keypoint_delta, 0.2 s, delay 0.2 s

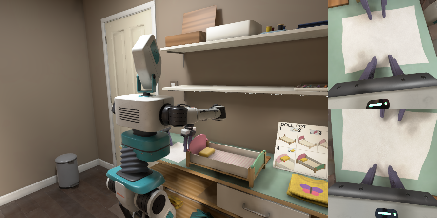R 157 576 1419, -7 100 5, 66 1 75, 43. L 24 585 1539, 31 91 -28, -66 0 -75, 45. Base. Camera 610, -1 18 98, 100 4 0

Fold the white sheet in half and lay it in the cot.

R503519501502500503501498503 L500507501499501500499501500 B500500500
